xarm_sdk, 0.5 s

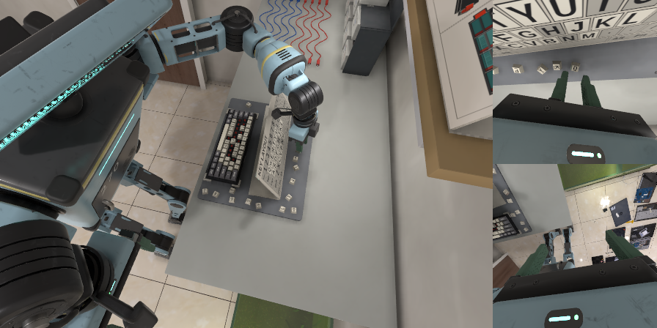R 344 -262 335, 0 0 -100, 0 -100 0, 110. L 595 253 53, 14 -4 -99, 30 95 0, 26. Base. Camera 530 -233 770, -12 46 -88, 97 24 -1
right.set_servo_cartesian([343.6, -261.7, 334.7, 180.0, -0.1, 0.0])
right.set_gripper_position(850)
left.set_servo_cartesian([594.7, 253.2, 53.0, 179.7, 8.3, 162.3])
left.set_gripper_position(201)
base.move(0.0, 0.0, 0.0)

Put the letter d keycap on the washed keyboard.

right.set_servo_cartesian([343.7, -261.8, 334.8, 180.0, -0.1, 0.0])
left.set_servo_cartesian([595.8, 251.3, 36.3, 179.9, 8.7, 163.5])
base.move(-0.1, 0.0, 0.0)
